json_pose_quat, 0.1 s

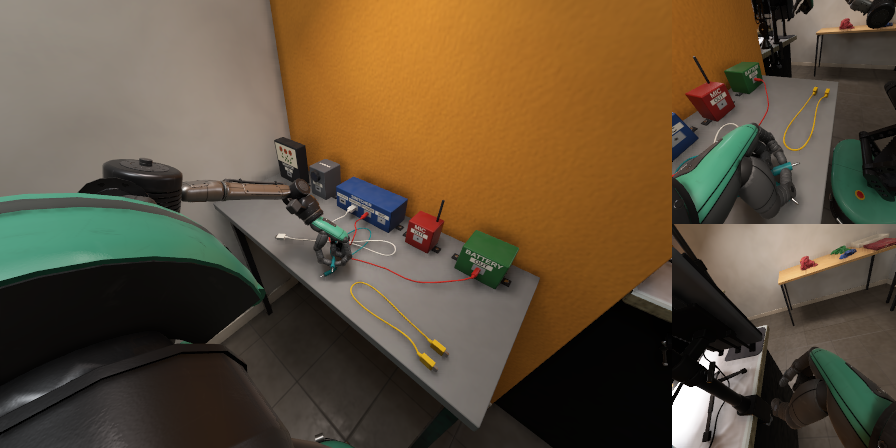R 611 -402 240, 77 -13 -63, -28 -95 -15, 10, tips 15 29 124, 15 65 125, 7 44 74, -10 40 66, -21 39 60. L 384 372 46, -39 -31 -87, -64 77 1, 1, tips 18 -34 107, 19 -55 109, 7 -44 64, -10 -43 57, -22 -42 52. Base. Head 43 38. Camera 85 60 553, 55 54 -64, 69 -73 -3
{"right": {"position": [0.611, -0.402, 0.240], "rotation": [0.004, -0.887, 0.161, -0.432], "gripper": 0.010, "thumb": [0.015, 0.029, 0.124], "index": [0.015, 0.065, 0.125], "middle": [0.007, 0.044, 0.074], "ring": [-0.010, 0.040, 0.066], "little": [-0.021, 0.039, 0.060]}, "left": {"position": [0.384, 0.372, 0.046], "rotation": [0.245, 0.328, -0.908, 0.085], "gripper": 0.001, "thumb": [0.018, -0.034, 0.107], "index": [0.019, -0.055, 0.109], "middle": [0.007, -0.044, 0.064], "ring": [-0.010, -0.043, 0.057], "little": [-0.022, -0.042, 0.052]}, "base": [0.000, 0.000, 0.000], "head": [0.756, 0.655]}

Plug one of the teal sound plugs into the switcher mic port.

{"right": {"thumb": [0.016, 0.029, 0.124], "index": [0.015, 0.064, 0.125]}, "left": {"position": [0.393, 0.374, 0.051], "rotation": [0.238, 0.402, -0.878, 0.105], "gripper": 0.000, "thumb": [0.018, -0.041, 0.103], "index": [0.020, -0.046, 0.103], "middle": [0.007, -0.045, 0.063], "ring": [-0.010, -0.043, 0.056]}}
